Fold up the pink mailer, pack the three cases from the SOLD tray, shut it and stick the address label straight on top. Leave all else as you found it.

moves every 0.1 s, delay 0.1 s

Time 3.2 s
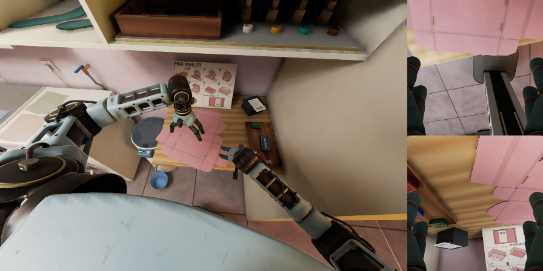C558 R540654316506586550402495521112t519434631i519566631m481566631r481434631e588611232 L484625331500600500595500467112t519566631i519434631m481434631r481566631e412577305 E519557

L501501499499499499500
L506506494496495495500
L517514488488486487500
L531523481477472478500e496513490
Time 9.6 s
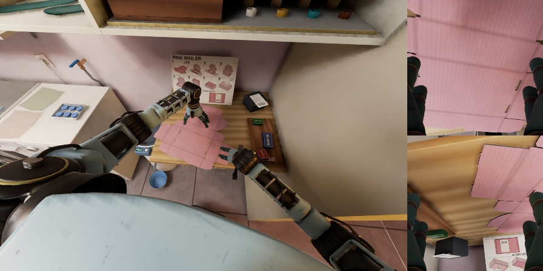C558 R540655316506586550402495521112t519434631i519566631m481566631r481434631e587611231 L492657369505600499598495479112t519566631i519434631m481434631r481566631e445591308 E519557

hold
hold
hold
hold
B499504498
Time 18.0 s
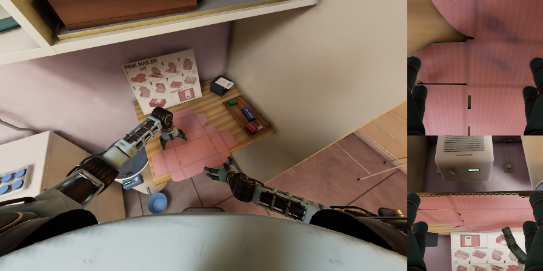C558 R521667301471571564409499459112t519434631i519566631m481566631r481434631e603604238 L461668342503600501591497542112t519566631i519434631m481434631r481566631e422602274 E500558

R470555473520500508500e455525466 L517501510500500502500
R468556489517499507500 L517502510
R467541506511498506500 L517502510499500502500
R470523520 L517501510
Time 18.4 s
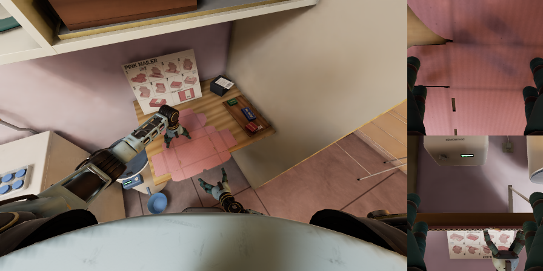C558 R513681293466553578408501460112t519434631i519566631m481566631r481434631e592611224 L466669345501600501591499542112t519566631i519433631m481434631r481566631e428601279 E500558

R478508521502499502500 L513500506
L508499504
R495500506
hold
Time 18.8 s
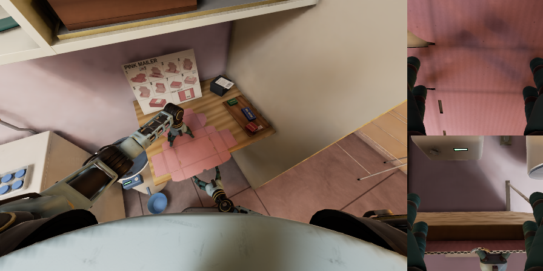C558 R506685299464550579409500459112t519434631i519566631m481566631r481434631e583615227 L470669347500600500591500542112t519566631i519434631m481434631r481566631e433599281 E500558

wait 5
R499500499
L499500499
hold
R500500499
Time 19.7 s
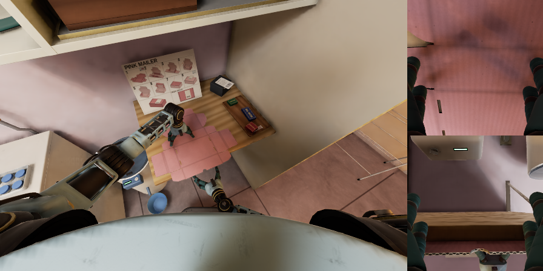C558 R505685299464550579409500459112t519434631i519566631m481566631r481434631e582615228 L470669347500600500591500541112t519566631i519434631m481434631r481566631e433599282 E500558

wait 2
R497498500500501500500 L499505501500501500500
R495493501500502500500 L499509504500502500500
R494476503 L499509504
R494458505
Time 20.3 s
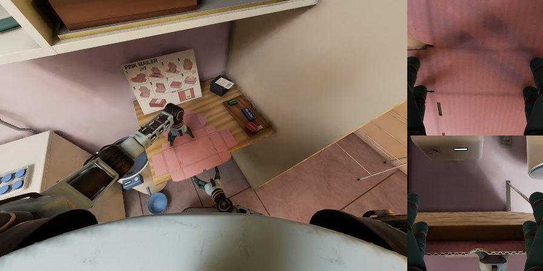C558 R505685299465550579409500460112t519434631i519566631m481566631r481434631e582616228 L470670348500600500591500541112t519566631i519434631m481434631r481566631e434599282 E500558

R494444509
R493437513 Li500501500
R491436519
R489437524 Lm500501500
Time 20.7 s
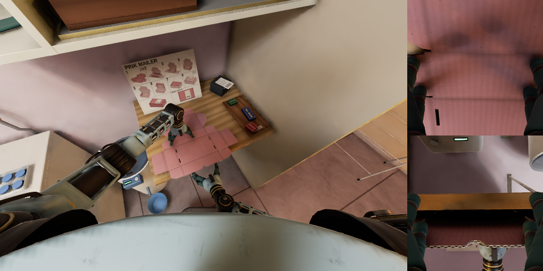C558 R503671302466550580408500461112t519434631i519566631m481566631r481434631e585614227 L469671349500600500592500540112t518566631i519433631m481433631r481566631e435598283 E500558

R487440529 L499503499
R484443534
R482448540 Lm500502501
R479453544
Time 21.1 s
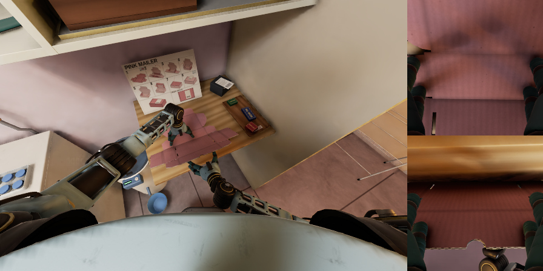C558 R500654309466550580408500461112t519434631i519566631m481566631r481434631e586614232 L469671349500600500592500540112t518566631i519434631m481433630r481567631e435598283 E500558

R478460549
R477465549 Li500501501r500499501
R483476538 Lm500503501
R491488519
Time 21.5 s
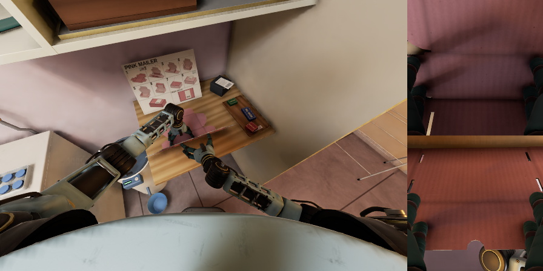C558 R494641322466550580408500461112t519434631i519566631m481566631r481434631e579616244 L469671349500600500592500540112t518566631i519434631m481433631r481567631e435598283 E500558

R504507489e507499495
R516524464 Lr500498500
R523539448
R525549442 Lm500502501
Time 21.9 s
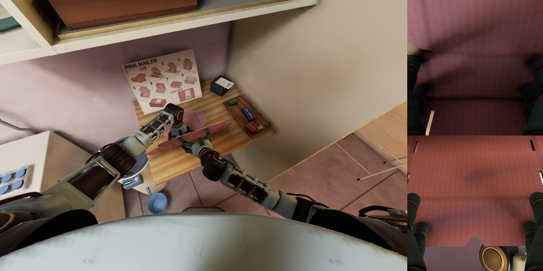C558 R492637327466550580408500461112t519434631i519566631m481566631r481434631e579616245 L470671349500600500592500540112t518566631i519434631m481434631r481567631e436598283 E500558

R523557445 L500502499
R520560451 Lt500499500i500501500
R513547465 Lr500498501
hold
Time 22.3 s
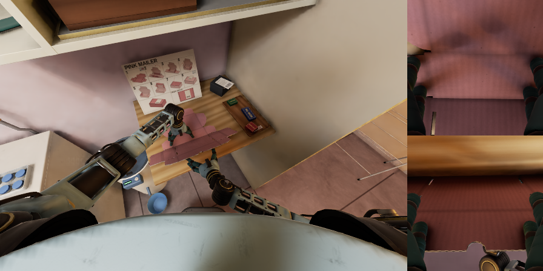C558 R500655309466549580408500461112t519434631i519566631m481566631r481434631e586614231 L469671349500600500592500540112t519566631i519434631m481434631r481566631e435598283 E500558

R503512491
Lt500499501
Lm500503502
R500500499
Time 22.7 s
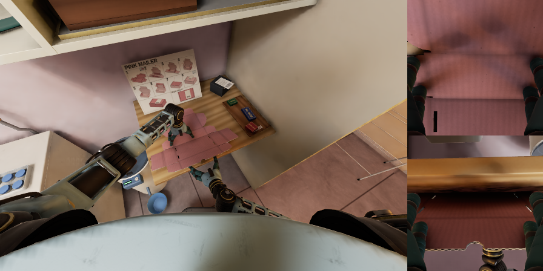C558 R502662304466550580408500461112t519434631i519566631m481566631r481434631e587614228 L470671349500600500592500540112t519566631i519434631m481433631r481566631e436598283 E500558

R500501499 L499500499i500502501
R500506498 L500490499
R501512497 L502479496
R502517496 L517474480i500501500m500502500
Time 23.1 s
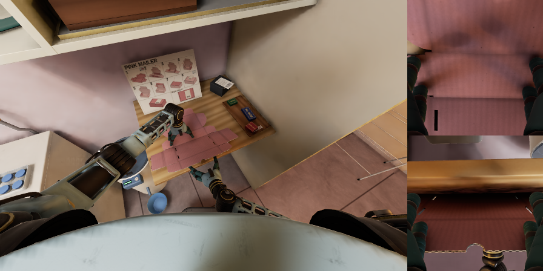C558 R502663304466550580408500461112t519434631i519566631m481566631r481434631e587614227 L469670349500600500592500540112t519565632i519435631m481435632r481565631e435598283 E500558

R502519494 L530477462t500501500i500499500m500499499r500501500
R502520494 L535492457
R502520494 L530508462m500498499
R501521497 L519522475
